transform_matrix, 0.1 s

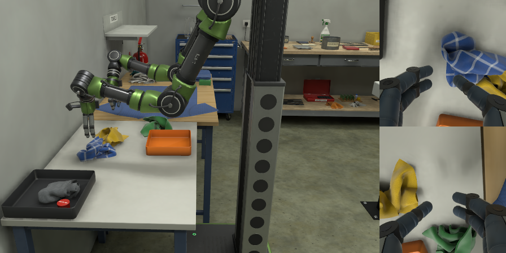R 567 -297 127, -1 0 -100, -13 -99 0, 30, tips 0 -24 146, 12 23 146, -12 22 146. L 589 69 132, 0 0 -100, 17 -99 0, 30, tips 0 24 146, 12 -23 147, -12 -23 147. Base. Camera 179 1397 686, 0 -93 -37, -100 -1 1
right matrix: 0.991 -0.133 -0.005 0.567 -0.133 -0.991 -0.003 -0.297 -0.005 0.004 -1.000 0.127; gripper: 0.030; thumb: 0.000 -0.024 0.146; index: 0.012 0.023 0.146; middle: -0.012 0.022 0.146
left matrix: 0.986 0.168 -0.001 0.589 0.168 -0.986 -0.001 0.069 -0.002 0.001 -1.000 0.132; gripper: 0.030; thumb: 0.000 0.024 0.146; index: 0.012 -0.023 0.147; middle: -0.012 -0.023 0.147
base: 0.000 0.000 0.000

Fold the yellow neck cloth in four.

right matrix: 0.999 0.040 -0.005 0.595 0.040 -0.999 -0.003 -0.272 -0.006 0.003 -1.000 0.124; index: 0.012 0.023 0.147; middle: -0.012 0.023 0.147
left matrix: 0.986 0.168 -0.002 0.589 0.168 -0.986 -0.001 0.069 -0.002 0.001 -1.000 0.132
